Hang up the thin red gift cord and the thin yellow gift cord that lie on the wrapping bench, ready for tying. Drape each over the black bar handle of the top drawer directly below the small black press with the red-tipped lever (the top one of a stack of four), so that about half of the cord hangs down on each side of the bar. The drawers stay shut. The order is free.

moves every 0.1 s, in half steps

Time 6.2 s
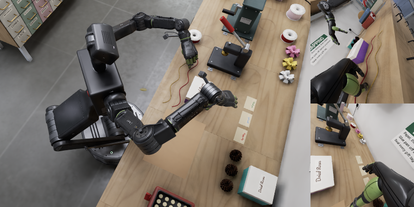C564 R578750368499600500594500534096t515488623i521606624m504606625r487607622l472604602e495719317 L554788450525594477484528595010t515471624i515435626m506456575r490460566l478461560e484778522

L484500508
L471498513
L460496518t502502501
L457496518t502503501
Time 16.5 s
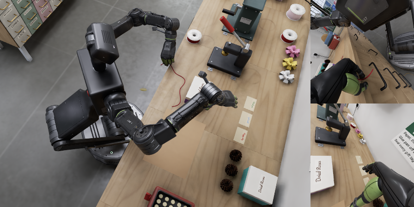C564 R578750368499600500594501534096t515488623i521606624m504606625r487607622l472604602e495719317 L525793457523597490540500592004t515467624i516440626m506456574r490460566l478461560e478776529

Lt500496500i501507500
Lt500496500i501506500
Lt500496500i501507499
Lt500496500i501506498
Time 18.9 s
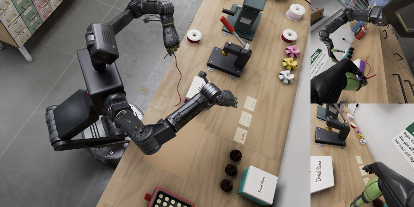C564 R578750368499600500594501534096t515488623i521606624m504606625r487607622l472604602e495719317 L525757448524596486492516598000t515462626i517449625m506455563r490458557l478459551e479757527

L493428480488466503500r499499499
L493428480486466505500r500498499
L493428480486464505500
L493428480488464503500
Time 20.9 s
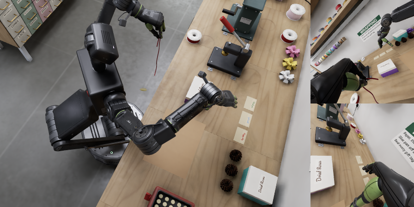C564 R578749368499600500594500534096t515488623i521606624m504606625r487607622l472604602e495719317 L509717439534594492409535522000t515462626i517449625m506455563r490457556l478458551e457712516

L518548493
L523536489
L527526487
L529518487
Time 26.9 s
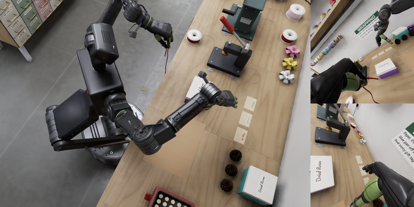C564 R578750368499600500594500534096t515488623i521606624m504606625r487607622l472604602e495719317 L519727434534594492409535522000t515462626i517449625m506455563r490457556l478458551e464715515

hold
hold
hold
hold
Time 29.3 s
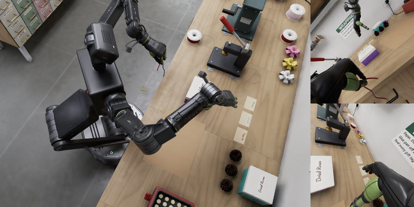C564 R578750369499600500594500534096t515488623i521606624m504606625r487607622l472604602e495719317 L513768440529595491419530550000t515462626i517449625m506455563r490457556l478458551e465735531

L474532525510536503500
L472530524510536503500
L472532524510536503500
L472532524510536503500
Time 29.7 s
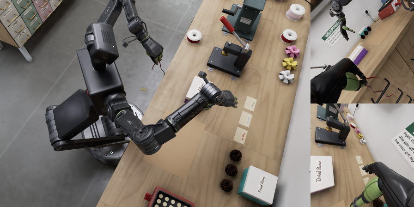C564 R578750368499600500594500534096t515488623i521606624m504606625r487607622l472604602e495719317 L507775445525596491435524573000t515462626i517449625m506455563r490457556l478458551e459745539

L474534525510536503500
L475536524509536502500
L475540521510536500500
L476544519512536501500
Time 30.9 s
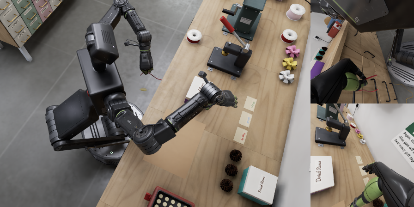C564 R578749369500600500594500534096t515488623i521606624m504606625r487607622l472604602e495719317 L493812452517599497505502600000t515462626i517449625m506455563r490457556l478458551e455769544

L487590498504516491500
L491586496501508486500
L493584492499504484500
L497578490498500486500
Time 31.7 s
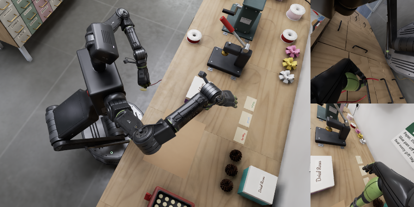C564 R578750368499600500594500534096t515488623i521606624m504606625r487607622l472604602e495719317 L493848448534594495514500599000t515462626i517449625m506455563r490457556l478458551e453789542

L506540492499500492500
L502524497
hold
hold
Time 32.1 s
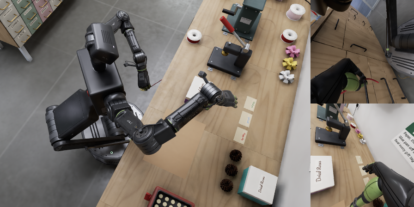C564 R578750368499600500594500534096t515488623i521606624m504606625r487607622l472604602e495719317 L494852447537593495514500599000t515462626i517449625m506455563r490457556l478458551e453793541

hold
hold
hold
L500498500
L502498501
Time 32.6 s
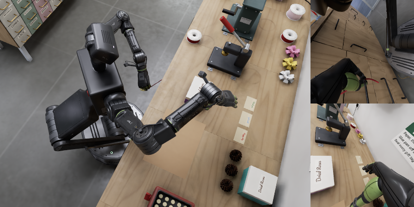C564 R578750368499600500594500534096t515488623i521606624m504606625r487607622l472604602e495719317 L494852447537593495513500599000t515462626i517449625m506455563r490457556l478458551e453793541

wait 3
Lt501485495i502511496m500500501r500501501
Lt501495498i500501499m500501505r500502503l501502502
Lt501506499i499490500m500501509r500501505l500501504
Lt500510499i498486500m500499507r500502506l500502505
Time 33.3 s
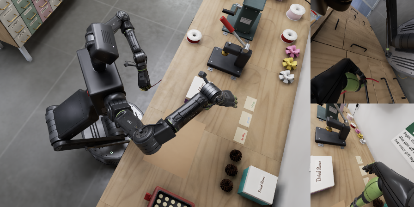C564 R578750368499600500594500534096t515488623i521606624m504606625r487607622l472604602e495719317 L494852447537593495513500599000t515461625i516447625m506456568r490458559l479460553e453793541

Lt500512499i498485499m500500503r500501504
Lt500507500i499492500m500500502r500500502l500500502
Lt500502500i500498500r500500502l501500502
Lm500500502
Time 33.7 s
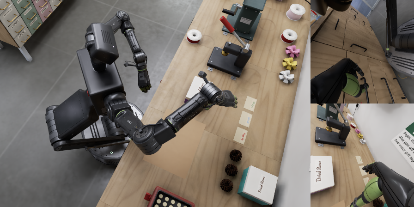C564 R578750368499600500594500534096t515488623i521606624m504606625r487607622l472604602e495719317 L494852447537593495513500599013t515472624i515434625m506456572r490459563l478461557e453793541

L494500505r500500502l500500502
L484500515m500500502r500500502l500500502
L475502524
L470504530m500501501
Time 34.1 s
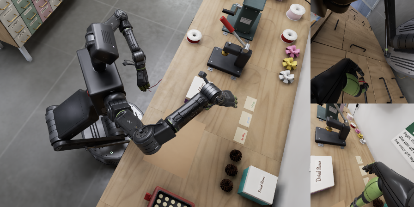C564 R578750368499600500594500534096t515488623i521606624m504606625r487607622l472604602e495719317 L491852450537593495513500599012t515472624i515434625m506456574r490459565l478461559e449792543

L471504529
L476502522e469484515
L485500514e484486508
L494500508
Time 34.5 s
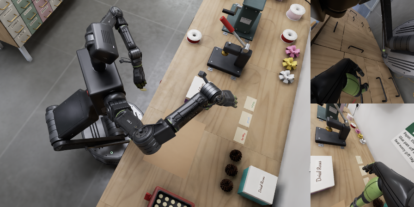C564 R578749369499600500594500534096t515488623i521606624m504606625r487607622l472604602e495719317 L486853455537593495513500599011t515472624i515435625m507457574r490459566l479461560e442789546

hold
hold
hold
L500498500
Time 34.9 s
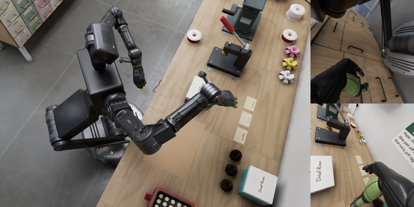C564 R578750369499600500594500534096t515488623i521606624m504606625r487607622l472604602e495719317 L486853455537593495513500599011t515472624i515435625m506457574r490459566l479461560e442789546

hold
hold
hold
hold
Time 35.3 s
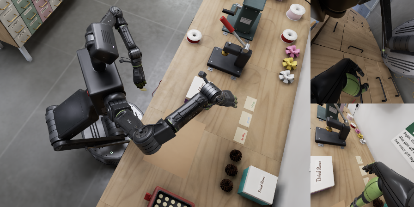C564 R578750369499600500594500534096t515488623i521606624m504606625r487607622l472604602e495719317 L486853455537593495513500599011t515472624i515435625m506457574r490459566l479461560e442789546

hold
hold
hold
hold
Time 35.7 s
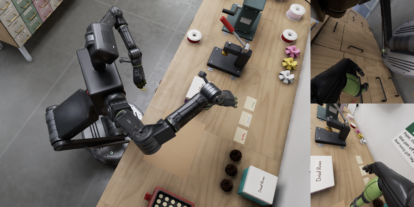C564 R578750369499600500594500534096t515488623i521606624m504606625r487607622l472604602e495719317 L486853455537593495513500599011t515472624i515435625m507457574r490459566l479461560e442789546

hold
hold
hold
hold
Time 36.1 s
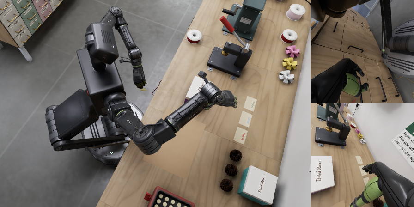C564 R578749369499600500594500534096t515488623i521606624m504606625r487607622l472604602e495719317 L486853455537593495513500599011t515472624i515435625m506457574r490459566l479461560e442789546

hold
hold
hold
hold
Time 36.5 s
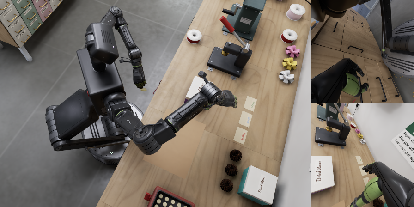C564 R578749369499600500594500534096t515488623i521606624m504606625r487607622l472604602e495719317 L486853455537593495513500599011t515472624i515435625m506457574r490459566l479461560e442789546

hold
hold
hold
hold
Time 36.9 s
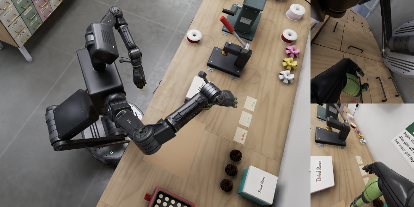C564 R578749369499600500594500534096t515488623i521606624m504606625r487607622l472604602e495719317 L486853455537593495513500599011t515472624i515435625m507457574r490459566l479461560e442789546

hold
hold
hold
hold
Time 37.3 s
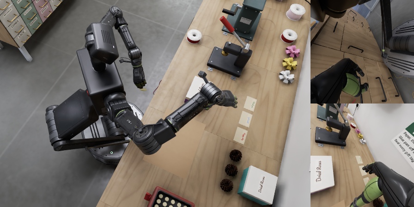C564 R578749369499600500594500534096t515488623i521606624m504606625r487607622l472604602e495719317 L486853455537593495513500599011t515472624i515435625m507457574r490459566l479461560e442789546

L500510510500492503500
L500522520499484504500
L501532528498476506500
L503540537500470507500
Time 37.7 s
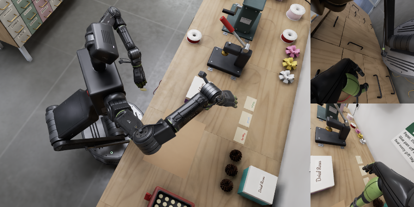C564 R578750369499600500594500534096t515488623i521606624m504606625r487607622l472604602e495719317 L486858459534594498502501600011t515472624i515435625m506457574r490459566l479461560e438791547

L502544541501466508500
L502546541500466510500
L503544540498466509500
L504546542500466507500
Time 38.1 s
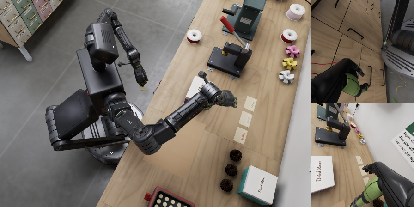C564 R578749369499600500594500534096t515488623i521606624m504606625r487607622l472604602e495719317 L486868468527596506477500597011t515472624i515435625m507457574r490459566l479461560e431794547

L504546542500466507500
L502546541500466510500
L505544541500466510500
L505544541500466507500
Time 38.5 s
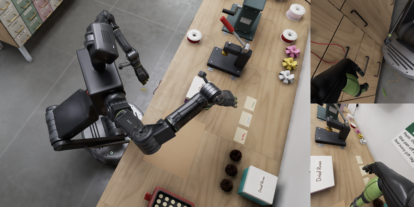C564 R578749369499600500594500534096t515488623i521606624m504606625r487607622l472604602e495719317 L487878477517598512453497588011t515472624i515435625m507457574r490459566l479461560e426798546

L504546542500466507500
L502546541501466508500
L503542540501466508500
L503540537500470507500
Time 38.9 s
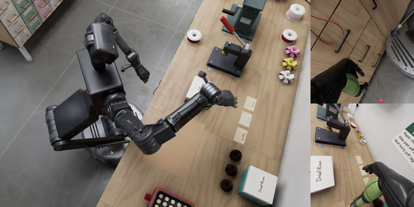C564 R578749369499600500594500534096t515488623i521606624m504606625r487607622l472604602e495719317 L487888486507598516432493573011t515472624i515435625m506457574r490459566l479461560e422802544

L503530530499478504500
L503520520499484504500
L501510508
L500502503500498500500
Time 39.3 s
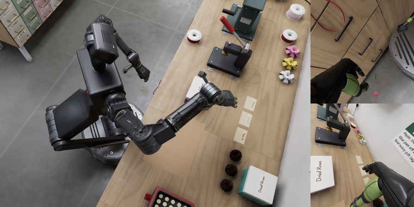C564 R578749369499600500594500534096t515488623i521606624m504606625r487607622l472604602e495719317 L487894491502599516424491564011t515472624i515435625m507457574r490459566l479461560e421804543

hold
hold
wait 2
L498500499
hold
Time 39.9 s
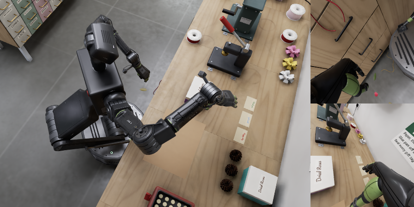C564 R578749369499600500594500534096t515488623i521606624m504606625r487607622l472604602e495719317 L487894491502599516424491564011t515472624i515435625m506457574r490459566l479461560e421804543

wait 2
R499496502
R498488503500498497500
R492474507498498493500
R487456511498496489500e493496500
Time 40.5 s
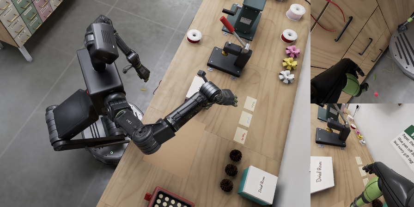C564 R577747369502600500594498534096t515488623i521606624m504606625r487607622l472604602e494718317 L487894491502599516424491564011t515472624i515435625m507457574r490459566l479461560e421804543

R481438516498494486500e492498497
R475422517497492480500e490494497
R466404519496492475500e483490500
R454390518496492472500e478490499
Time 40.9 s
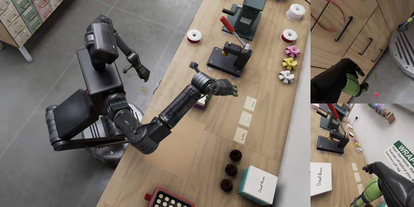C564 R572730373516599498591486539096t515488623i521606624m504606625r487607622l472604602e492717317 L487894491502599516424491564011t515472624i515435625m507457574r490459566l479461560e421804542

R441378516495492466500e477490498
R428370514496492462500e475488497
R413364510497494460500e472488497
R396362503498496459500e470488497
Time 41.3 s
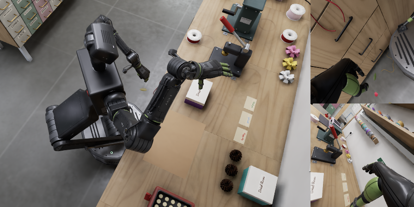C564 R558702376543590497581463545096t515488623i521606624m504606625r487607622l472604602e486714316 L487894491502599516424492564011t515472624i515435625m507457574r490459566l479461560e421804543

R379362495500496456500e466490495
R363366486503498452500e465492494
R349376478504500451500e462492494
R338390470508500452500e460494493
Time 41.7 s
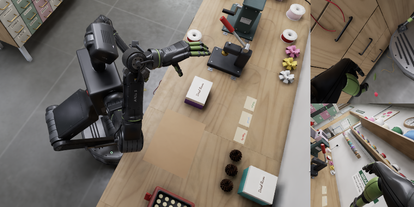C564 R530672373572569499562436545096t515488623i521606624m504606625r487607622l472604602e478712315 L487894491502599516424492564011t515472624i515435625m507457574r490459566l479461560e421804543

R331406460510500453500e460496493
R325422451513500452500e462498492
R323442444516500455500e462500492
R329462439518500459500e463502493
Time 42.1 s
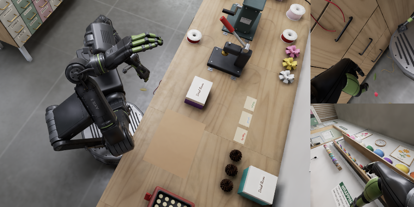C564 R491653362592539504535414537096t515488623i521606624m504606625r487607622l472604602e470712313 L487893491503599516424492564011t515472624i515435625m507457574r490459566l479461560e421804543

R337478435520498460500e463504493 L503500500
R347494434520496463500e466506492
R359508436521496465500e469506492
R373520436520494470500e470506493
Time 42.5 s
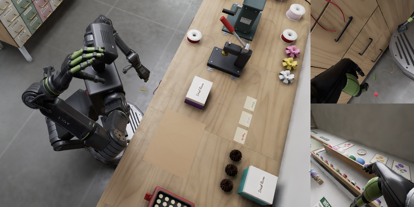C564 R457651348599510511507403523096t515488623i521606624m504606625r487607622l472604602e462713311 L487894491503599516424492564011t515472624i515435625m507457574r490459566l479461560e421805543

R391526439517494473500e475506494
R409530445517494477500e478506493
R424530454514494481500e479506495
R440528460512494484500e482506497
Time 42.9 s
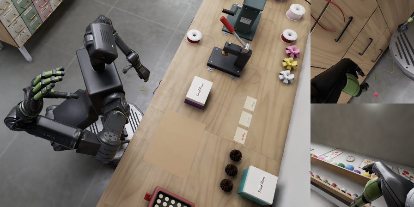C564 R437656337598492515490401511096t515488623i521606624m504606625r487607622l472604602e458715310 L487893491503599516424492564011t515472624i515435625m506457574r490459566l479461560e421804542

R455524470508494489500e487504498
R469518477506496492500e488502499
R484510488504498495500
R495504496
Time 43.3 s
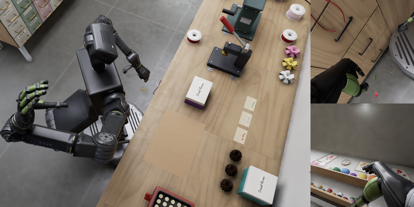C564 R427660331597482518481402504096t515488623i521606624m504606625r487607622l472604602e456716309 L487894490502599516424492564011t515472624i515435625m507457574r490459566l479461560e421805542

hold
hold
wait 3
R506496502
hold
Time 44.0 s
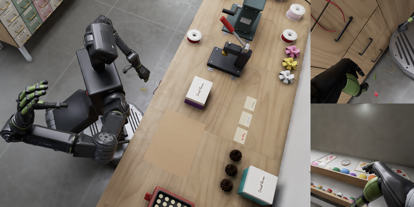C564 R427660331597482518481402504096t515488623i521606624m504606625r487607622l472604602e456716309 L487894491503599516424492564011t515472624i515435625m507457574r490459566l479461560e421805542

hold
hold
hold
R502498501e489518484
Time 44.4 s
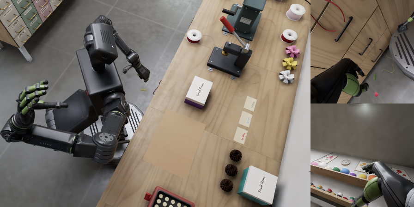C564 R427660331597482518481402505096t515488623i521606624m504606625r487607622l472604602e456716309 L487894491502599516424492564011t515472624i515435625m507457574r490459566l479461560e421805542

Re480536473
Re479540472
Re478538476
Re477538478
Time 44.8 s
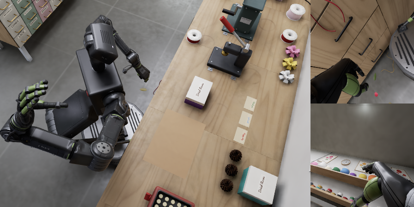C564 R427660331597482518481402504096t515488623i521606624m504606625r487607622l472604602e452724304 L487894490502599516424492564011t515472624i515435625m507457574r490459566l479461560e421805542

Re475538479
Re476536482
Re473536485
R502500501e472536487 L500500500
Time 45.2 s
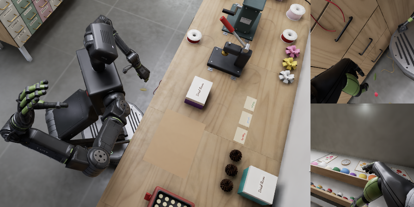C564 R427660331597482518481402505096t515488623i521606624m504606625r487607622l472604602e446732300 L487894490502599516424492564011t515472624i515435625m507457574r490459566l479461560e421805542

R502500501503500500500e471536489
Re472534491
R503498502500500500500e469532495
R503498502e468534496
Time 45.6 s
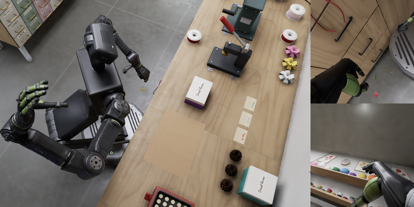C564 R427660331597482518481402504096t515488623i521606624m504606625r487607622l472604602e440739298 L487894490502599516424492564011t515472624i515435625m506457574r490459566l479461560e421805542

Re465536497
Re463534500
Re463534503
Re462536504
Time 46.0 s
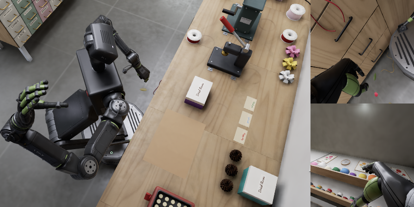C564 R427660331597482518481402504096t515488623i521606624m504606625r487607622l472604602e433747297 L487894490502599516424492564011t515472624i515435625m506457574r490459566l479461560e421805542

R503498500e460534508
Re460534510
Re458534514
Re455532517
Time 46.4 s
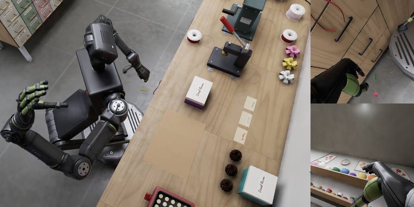C564 R427660331597482518481402504096t515488623i521606624m504606625r487607622l472604602e424754300 L487893491502599516424492564011t515472624i515435625m507457574r490459566l479461560e421805543

Re464526515
R503500500
hold
hold
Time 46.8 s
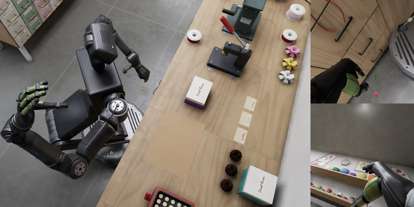C564 R427660331597482518480402504096t515488623i521606624m504606625r487607622l472604602e420758301 L487894491502599516424492564011t515472624i515435625m506457574r490459566l479461560e421804542

hold
hold
R503502502 L502504501
R503514502e496518502 L502516501e502514501
R503530500e496534502 L500532500e502532501
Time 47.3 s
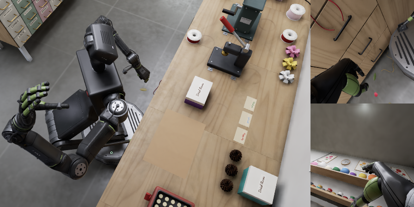C564 R427663331597482518481402504096t515488623i521606624m504606625r487607622l472604602e420759301 L487896491502599516424492564011t515472624i515435625m507457574r490459566l479461560e421806542

R500544500e499546502 L500544500e500544500
R502552501e501550498 L502552501e500548497
R504548501e501546498 L502548501e500546497
R504540501e500542500 L502542501e498542499
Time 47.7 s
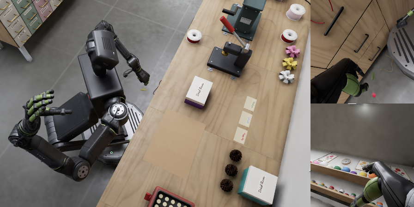C564 R427674331597482518480402504096t515488623i521606624m504606625r487607622l472604602e420770301 L487907491502599516424492564011t515472624i515435625m507457574r490459566l479461560e422816542

R504536501e499538502 L500536500e497538500
R502536501e496538502 L500536500e497538500
R502536501e497538500 L502538501e499538502
R502536501e499538502 L502538501e499540502
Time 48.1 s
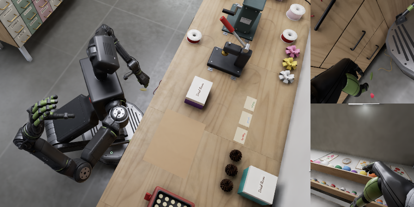C564 R427681331597481518480402504096t515488623i521606624m504606625r487607622l472604602e420778301 L487914491502599516424492564011t515472624i515435625m507457574r490459566l479461560e422824542

R504530501e495534504 L502530501e498536503
R504516501 L502516501e498522503
hold
hold
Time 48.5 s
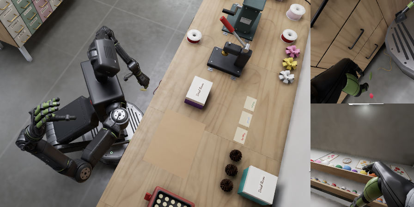C564 R427685331597482518481402504096t515488623i521606624m504606625r487607622l472604602e419783302 L487918491503599516424492564011t515472624i515435625m507457574r490459566l479461560e421829543

hold
hold
L500500500
R502504501 L500504500
R502514501e500514500 L500516500e498516499
